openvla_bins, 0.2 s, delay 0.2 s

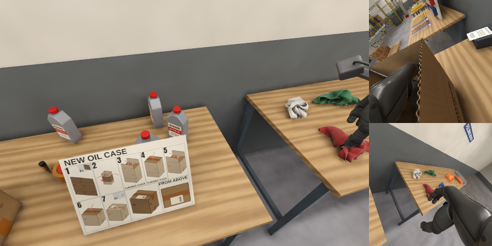R 366 16 367, 9 64 76, 64 -62 45, 58, tips 15 10 125, 24 83 125, 6 83 125, -10 40 66, -22 39 60. L -835 217 503, -6 63 77, 91 -27 30, 34, tips 15 -21 124, 24 -70 126, 7 -69 125, -10 -43 56, -22 -42 51. Base. Head 0 43. Camera 1484, 0 -73 -69

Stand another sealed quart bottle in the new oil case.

128 128 128 128 128 128 155 128 128 128 128 128 128 128 128 128 128 128 128 128 128 128 128 128 128 128 128 128 130 128 128 128 128 128 128 128 128 128 129 130 130 128 129 129 128 128 128 128 128
